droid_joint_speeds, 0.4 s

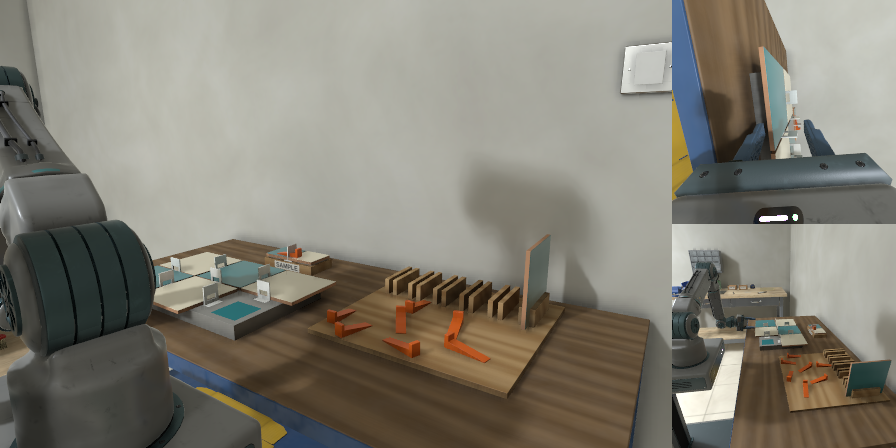R joints -81 54 1 113 -106 79 79, 337 479 877, 97 18 -15, 15 0 99, 56. Torso joints 504. Base. Camera -132 -457 1202, 78 59 -21, 60 -80 -2

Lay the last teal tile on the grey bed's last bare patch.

[0.22, -0.51, -0.04, 0.63, -0.46, -0.43, -0.20, 0.72, 0.000, 0.000, 0.000, 0.000]
